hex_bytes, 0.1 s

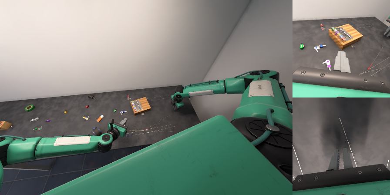R 252 725 461, 7 100 2, 36 -1 -93, 11. L -147 640 301, 31 47 83, 93 0 -36, 0. Base. Head -22 51. Camera 754, 0 78 62, 100 0 0

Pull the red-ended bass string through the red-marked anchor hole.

80780D7E18017FF7E3E66800800800800800800FFF800800800800800
